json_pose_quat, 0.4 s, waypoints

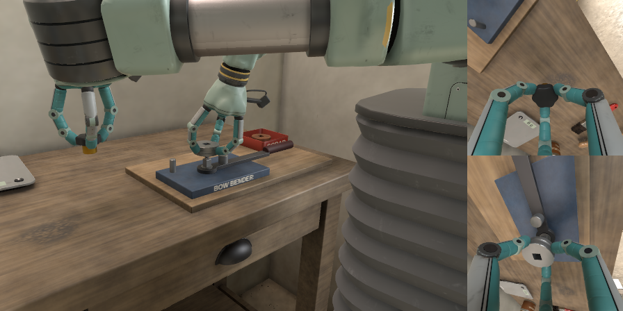R 519 71 93, 28 5 -96, -59 80 -13, 45, tips 0 -35 146, 15 10 141, -32 21 147. L 585 317 148, 0 0 -100, -93 36 0, 32, tips 0 23 145, 20 -12 145, -21 -13 146. Base. Camera -10 635 331, 61 -73 -32, -76 -65 3
{"right": {"position": [0.519, 0.071, 0.093], "rotation": [0.143, -0.318, 0.937, -0.022], "gripper": 0.045, "thumb": [0.000, -0.035, 0.146], "index": [0.015, 0.010, 0.141], "middle": [-0.032, 0.021, 0.147]}, "left": {"position": [0.585, 0.317, 0.148], "rotation": [0.000, 0.564, -0.826, -0.002], "gripper": 0.032, "thumb": [0.000, 0.023, 0.145], "index": [0.020, -0.012, 0.145], "middle": [-0.021, -0.013, 0.146]}, "base": [0.000, 0.000, 0.000]}

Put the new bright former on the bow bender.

{"right": {"position": [0.518, 0.071, 0.083], "rotation": [0.145, -0.318, 0.937, -0.021], "gripper": 0.030, "thumb": [0.000, 0.001, 0.128], "index": [-0.010, -0.002, 0.124], "middle": [0.007, -0.015, 0.118]}, "left": {"position": [0.585, 0.316, 0.148], "gripper": 0.017, "thumb": [-0.001, -0.006, 0.128], "index": [-0.015, 0.006, 0.120], "middle": [0.018, 0.012, 0.112]}}
